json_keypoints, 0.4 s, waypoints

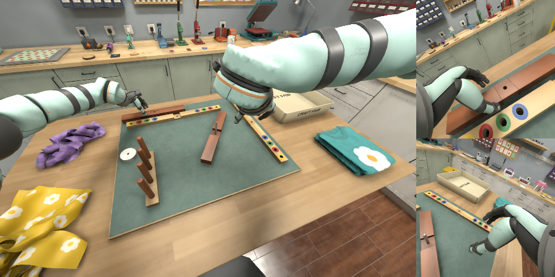R 468 -146 215, 37 11 -92, 26 -96 0, 59, tips 13 4 105, 20 75 105, 5 76 105. L 749 244 55, 9 -36 -93, -97 -25 0, 49, tips 13 -9 105, 20 -70 105, 5 -70 105. Base. Head -5 37. Camera 177 -6 455, 67 -6 -74, -8 -100 2
{"right": {"points": [422.7, -158.9, 325.8, 457.1, -107.9, 215.4, 478.1, -184.5, 215.1], "thumb": [12.8, 3.5, 104.8], "index": [19.6, 75.3, 105.4], "middle": [5.2, 75.6, 105.1]}, "left": {"points": [737.7, 286.4, 166.1, 715.6, 235.2, 54.5, 782.2, 252.4, 54.6], "thumb": [12.8, -8.7, 104.6], "index": [19.9, -70.1, 105.3], "middle": [5.3, -70.1, 105.3]}, "base": [0.0, 0.0, 0.000], "head": [-0.080, 0.639]}

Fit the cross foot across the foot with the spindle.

{"right": {"points": [422.9, -159.0, 325.7, 457.1, -107.6, 215.4, 478.4, -184.6, 215.0], "thumb": [12.9, 3.3, 104.8], "index": [19.6, 75.5, 105.4], "middle": [5.2, 76.1, 105.1]}, "left": {"points": [744.2, 286.4, 144.3, 721.9, 235.1, 32.6, 788.8, 252.3, 32.8], "thumb": [12.9, -8.4, 104.6], "index": [19.9, -69.4, 105.3], "middle": [5.3, -69.5, 105.3]}, "base": [0.1, 0.2, 0.000], "head": [-0.079, 0.637]}
